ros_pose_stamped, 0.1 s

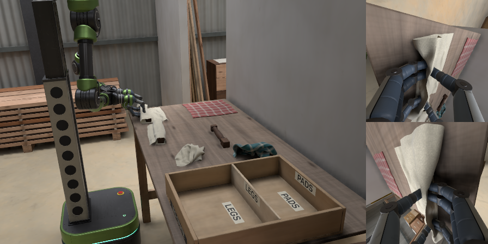R 335 -35 36, 69 5 -73, -73 10 -68, 3, tips 0 -12 141, 12 9 143, -12 7 143. L 339 76 36, 68 -11 -72, 73 4 68, 0, tips 0 10 141, 12 -7 143, -12 -6 143. Base. Camera 104 -1969 685, 23 91 -35, 97 -26 -4
right_pose: {position: {x: 0.3348, y: -0.0347, z: 0.0356}, orientation: {x: -0.631, y: 0.682, z: -0.231, w: 0.289}}
right_gripper: {position: 0.0032}
right_thumb: {thumb_x: 0.0000, thumb_y: -0.0125, thumb_z: 0.1413}
right_index: {index_x: 0.0115, index_y: 0.0090, index_z: 0.1435}
right_middle: {middle_x: -0.0115, middle_y: 0.0067, middle_z: 0.1431}
left_pose: {position: {x: 0.3393, y: 0.0755, z: 0.0362}, orientation: {x: 0.657, y: 0.656, z: 0.218, w: 0.300}}
left_gripper: {position: 0.0000}
left_thumb: {thumb_x: 0.0000, thumb_y: 0.0099, thumb_z: 0.1408}
left_index: {index_x: 0.0115, index_y: -0.0067, index_z: 0.1433}
left_middle: {middle_x: -0.0115, middle_y: -0.0060, middle_z: 0.1429}
base: {forward: 0.0000, left: 0.0000, turn_left: 0.000}

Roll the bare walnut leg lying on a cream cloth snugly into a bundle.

right_pose: {position: {x: 0.3286, y: -0.0349, z: 0.0389}, orientation: {x: -0.630, y: 0.682, z: -0.231, w: 0.289}}
right_gripper: {position: 0.0000}
right_thumb: {thumb_x: 0.0000, thumb_y: -0.0082, thumb_z: 0.1409}
right_index: {index_x: 0.0115, index_y: 0.0057, index_z: 0.1429}
right_middle: {middle_x: -0.0115, middle_y: 0.0018, middle_z: 0.1425}
left_pose: {position: {x: 0.3325, y: 0.0759, z: 0.0388}, orientation: {x: 0.657, y: 0.657, z: 0.218, w: 0.300}}
left_thumb: {thumb_x: 0.0000, thumb_y: 0.0067, thumb_z: 0.1405}
left_index: {index_x: 0.0115, index_y: -0.0028, index_z: 0.1428}
left_middle: {middle_x: -0.0115, middle_y: -0.0018, middle_z: 0.1425}
base: {forward: 0.0001, left: 0.0000, turn_left: 0.000}
